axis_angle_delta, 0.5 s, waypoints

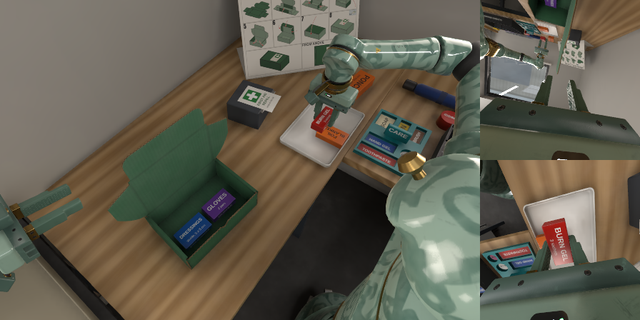R 428 -388 101, 0 -1 -100, 100 -1 0, 35. L 640 196 280, -11 -96 -24, 99 -11 -1, 30. Base. Camera 261 198 724, 36 -44 -82, -80 -60 -2

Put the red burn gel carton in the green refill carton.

right position: 4.6 18.8 0.5; rotation: 0.19 -0.08 -0.98 4.0; gripper: 3.0
left position: 0.0 0.0 0.0
base: 0.0 0.0 0.0
